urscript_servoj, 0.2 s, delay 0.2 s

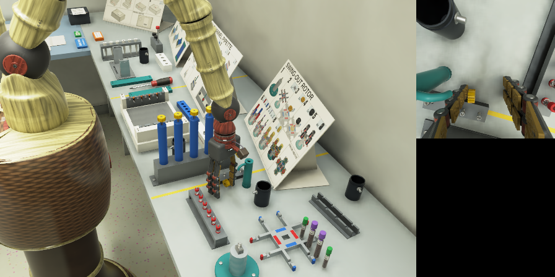R joints 16 31 44 87 -13 18 -115, 527 -163 25, 0 -7 -100, -93 -36 3, 66. Torso joints 340. Base. Camera 121 -1006 886, 31 75 -59, 93 -36 3
servoj([0.2821, 0.5371, 0.7658, 1.5123, -0.2227, 0.3124, -2.0066])
rq_move(128)
set_torso([0.340])
set_base([0.000, 0.000, 0.0000])

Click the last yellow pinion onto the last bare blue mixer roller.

servoj([0.2763, 0.5075, 0.7643, 1.5367, -0.2183, 0.3191, -2.0053])
set_base([0.000, 0.000, -0.0001])
